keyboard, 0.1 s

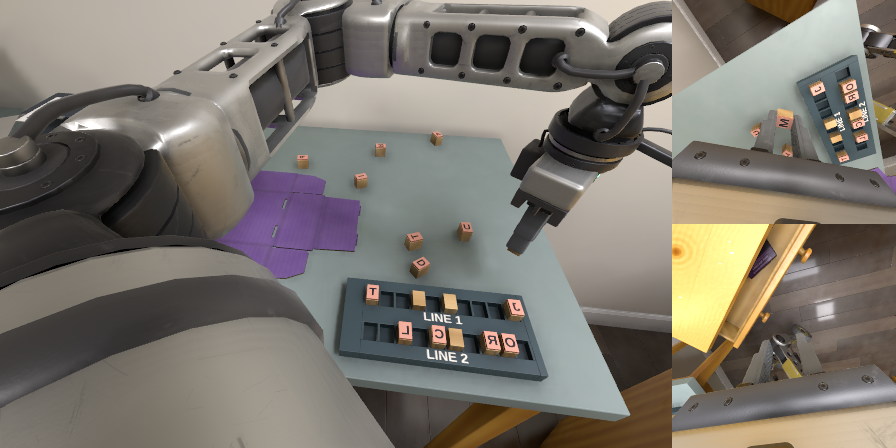R 403 272 -246, 0 100 0, -12 0 -99, 34. L 236 288 259, 0 100 0, -73 0 -68, 21. Base. Head 54 46. Camera 385, 0 72 70, 100 0 0

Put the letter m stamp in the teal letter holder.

L> a4 f5 s25 q9 x21
